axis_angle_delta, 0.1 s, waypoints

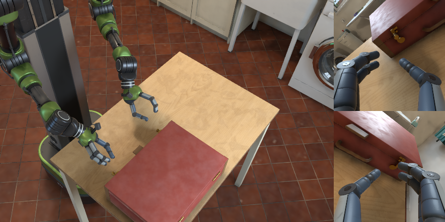R 478 -206 104, 93 0 -38, 23 -80 56, 35, tips 0 -27 146, 12 25 147, -12 25 147. L 458 69 105, 90 0 -43, -29 -75 -60, 39, tips 0 29 145, 12 -28 147, -12 -28 147. Base. Camera 1065 -647 1323, -36 50 -79, 77 63 5

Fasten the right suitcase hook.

right position: -1.9 1.3 1.0; rotation: -0.84 0.41 0.36 12.2; gripper: 4.3; thumb: 0.0 -0.5 0.0; index: 0.0 0.6 0.0; middle: 0.0 0.6 0.0
left position: 0.1 -0.1 0.0; gripper: 4.0; thumb: 0.0 0.0 0.0; index: 0.0 0.1 0.0; middle: 0.0 0.0 0.0
base: 0.0 0.0 0.0
